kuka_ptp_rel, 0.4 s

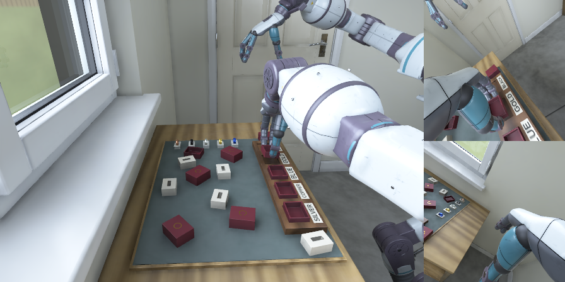R joints 81 99 -22 118 -89 74 -154, 589 -513 264, 0 0 -100, 100 0 0, 119, tips 21 -14 152, 30 130 154, 6 130 155. L joints 121 30 -81 110 91 -66 -14, 638 -104 74, 8 8 -99, 4 100 8, 51, tips 22 -22 153, 33 -93 155, 9 -93 155. Torso joints 273. Base. Camera 843 619 452, -4 -90 -44, -100 5 -1

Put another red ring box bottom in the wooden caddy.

R: PTP_REL {A1 0.00, A2 0.02, A3 -0.06, A4 -0.04, A5 0.02, A6 -0.06, A7 -0.04}
L: PTP_REL {A1 -0.62, A2 0.01, A3 -0.03, A4 -0.03, A5 -0.26, A6 0.33, A7 0.09}
L: GRIP(36.2)
